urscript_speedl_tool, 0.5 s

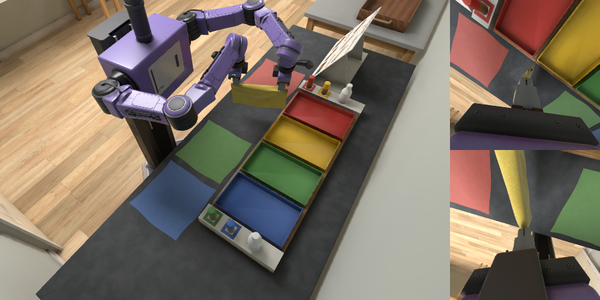R 30 798 895, 3 98 19, -19 19 -96, 1. L 220 798 858, 3 98 18, -19 19 -96, 2. Base. Camera 1800, -2 83 56, 100 3 0

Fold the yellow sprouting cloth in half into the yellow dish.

speedl(in_tool([0.028, -0.040, 0.006, 0.09, 0.10, 0.50]), a=5) # right
rq_move(253) # right
speedl(in_tool([0.016, 0.060, -0.014, 0.09, 0.11, 0.51]), a=5) # left
rq_move(254) # left
set_base([0.000, 0.000, 0.000])
